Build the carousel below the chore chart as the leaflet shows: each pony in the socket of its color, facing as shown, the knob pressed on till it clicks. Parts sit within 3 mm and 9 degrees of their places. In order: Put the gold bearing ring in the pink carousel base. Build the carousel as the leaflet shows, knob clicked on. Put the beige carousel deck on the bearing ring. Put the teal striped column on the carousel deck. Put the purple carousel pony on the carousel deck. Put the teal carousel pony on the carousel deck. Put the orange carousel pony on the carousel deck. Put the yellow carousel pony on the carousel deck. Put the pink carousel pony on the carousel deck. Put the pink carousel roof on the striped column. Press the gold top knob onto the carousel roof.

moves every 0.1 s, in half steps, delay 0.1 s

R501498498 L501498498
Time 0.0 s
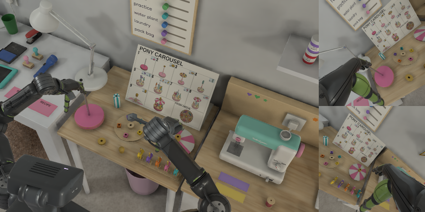C550 R513765423500600500550500587096t515488623i521606624m504606625r487607622l472604602e547744347 L417779478500600500452500412096t515512623i521394624m504394625r487393622l472396602e344772439

R501494498 L501492498
R501482498e500484500 L501480498e500484500
R499466496e500468500 L501466496e500468500
R499452496e500458500 L501452496e502458501
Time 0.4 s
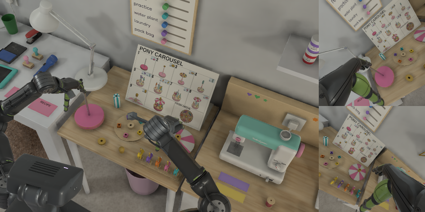C550 R513762424500600500550500587096t515488623i521606624m504606625r487607622l472604602e547743347 L417776478500600500452500412096t515512623i521394624m504394625r487393622l472396602e345771439

R501448498e498456501 L499448498e503456503
R501456498e499460502 L501456498e502462501
R501458498e500460500 L501458498e502460501
R501458498e500460500 L501458498e500460500
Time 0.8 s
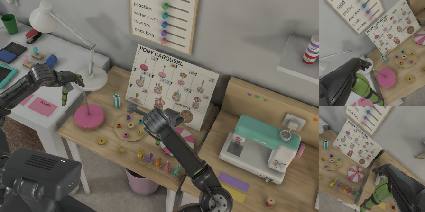C550 R513752423500600500549500587096t515488623i521606624m504606625r487607622l472604602e547734347 L417766478500600500452500412096t515512623i521394624m504394625r487393622l472396602e345762439

R501458496e500462500 L499458498e500460500
R499462496e500464500 L501460496e500464500
R501464496e500464500 L501462496e500464500
R501468498e502466501 L501466496e500466500
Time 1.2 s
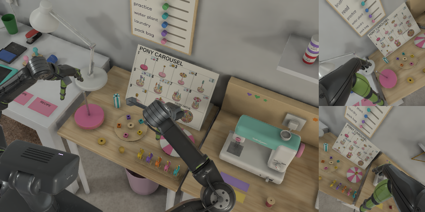C550 R513744423500600500550500587096t515488623i521606624m504606625r487607622l472604602e547725347 L417757478500600500452500412096t515512623i521394624m504394625r487393622l472396602e345753439

R501476498e502470499 L501474498e495470496
hold
hold
hold
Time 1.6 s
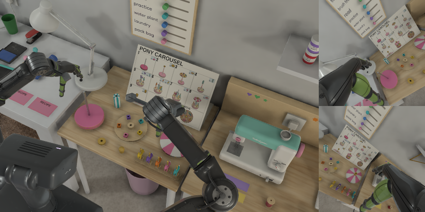C550 R513740424500600500550500587096t515488623i521606624m504606625r487607622l472604602e547719347 L417754478500600500452500412096t515512623i521394624m504394625r487393622l472396602e344747439

hold
hold
B501501498
B507507487
B518517470
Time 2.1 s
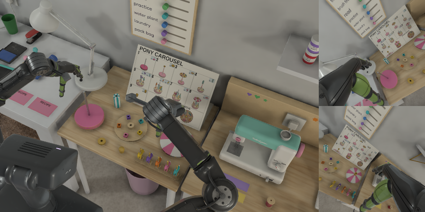C550 R513740423500600500550500587096t515488623i521606624m504606625r487607622l472604602e547719347 L418753478500600500451500413096t515512623i521394624m504394625r487393622l472396602e345747439

B528527454
B535532443
B539535438
B538534439
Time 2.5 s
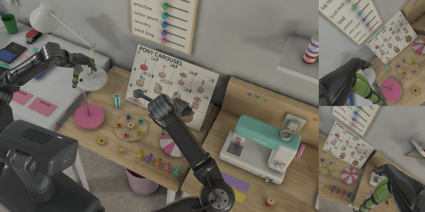C550 R520740426500600500560500580096t515488623i521606624m504606625r487607622l472604602e544719346 L432753492500600500441500419096t515512623i521394624m504394625r487393622l472396602e355747463

B532529448
B524522461
B513512478
hold
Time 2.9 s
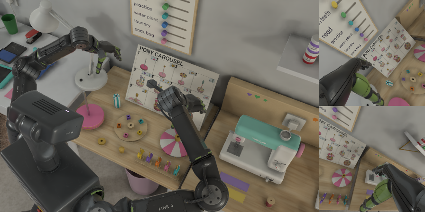C550 R530740430500600500572500569096t515488623i521606624m504606625r487607622l472604602e541719345 L454754509500600499429499430096t515512623i521394624m504394625r487393622l472396602e373747491

hold
hold
hold
hold
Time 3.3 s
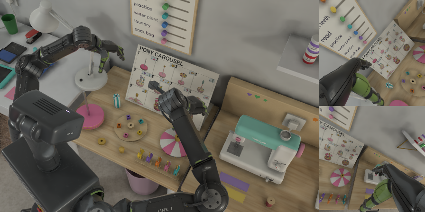C550 R531739427500600501573500568096t515488623i521606624m504606625r487607622l472604602e541719345 L456753507500600501428500431096t515512623i521394624m504394625r487393622l472396602e375747493

hold
hold
hold
hold
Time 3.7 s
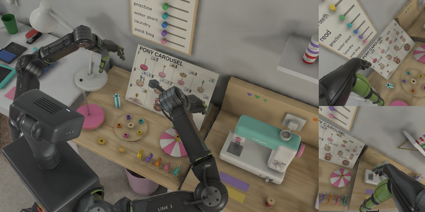C550 R531740429500600500573500568096t515488623i521606624m504606625r487607622l472604602e541719346 L456754509500600500428500431096t515512623i521394624m504394625r487393622l472396602e375747493

hold
Lm500501500
Li498500500m500515500r500508501l500501501
Li496500500m500547485r500538496l502520507
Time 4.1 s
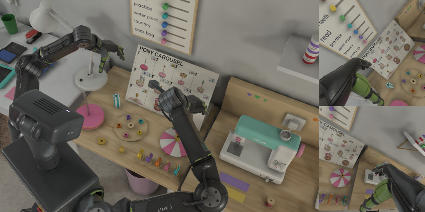C550 R531740429500600500573500568096t515488623i521606624m504606625r487607622l472604602e541719346 L456754509500600500428500431096t515512623i521394624m504394625r487393622l472396602e375747493

Li495500500m501556465r502563471l505552499
Lm502543453r502555450l507563472
Li498500500m502519463r502528451l505543453
Lr501506472l502515460
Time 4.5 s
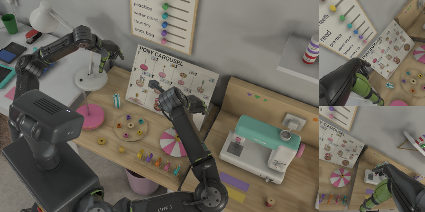C550 R531740429500600500573500568096t515488623i521606624m504606625r487607622l472604602e541719346 L456754509500600500428500431074t515512623i516395624m505451593r489455596l476446602e375747493

Ll500500483
Lr500499497l501500497
L498506493500504500500t500489501i500511501r500499498l501500497
L492520483500510500500
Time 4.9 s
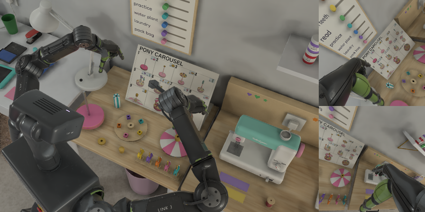C550 R531740429500600500573500568096t515488623i521606624m504606625r487607622l472604602e541719346 L456754509500600500428500431071t515512623i516395624m506457575r490460567l479462563e374747493

L483542471500520500500t500486501i500513501
L475564456500530500500t500488500i500513500
L469580446500538500500t500487500i500513500
L467588439500542500500t500492500i500506500
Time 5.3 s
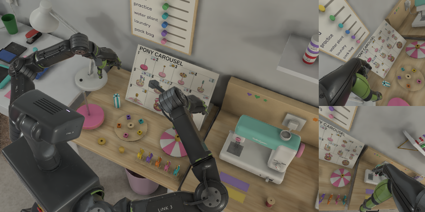C550 R531740429500600500573500568096t515488623i521606624m504606625r487607622l472604602e541719345 L452765501500600500416500445045t515495624i516413625m506457575r490459566l479461560e361751489

L467592437499544498500t500489500i500509500m500500499r500500499l500499499
L466596437499546498500t500497500i500504500r500501500
L466594437500544500500t500497500
L467594437500544500500t500491499i500510499m500500499r500500499
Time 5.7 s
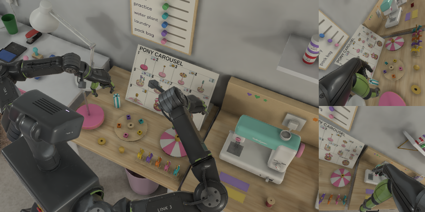C550 R531740429500600500573500568096t515488623i521606624m504606625r487607622l472604602e541719346 L445784490500600500404500472031t515485624i516422625m506457574r490460566l479461559e347749482

L467596439498544499500t501480496i501521496m500500497r500500497l500500498
L465596439498544499500t500501500i499498500m500500501r500499500l500501501
L467590439500542500500r500500501
L470584442500540500500i499486502
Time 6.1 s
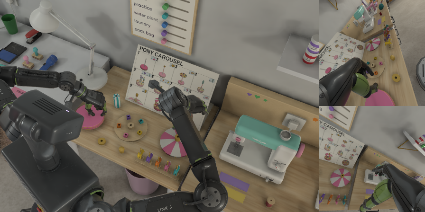C550 R531740429500600500573500568096t515488623i521606624m504606625r487607622l472604602e541719346 L438805477500600500400500505012t516473623i516435623m506457572r490460564l478461558e340745477

L475570454500534500500
L482548468501524498500
L489526480500514500500
L496508491
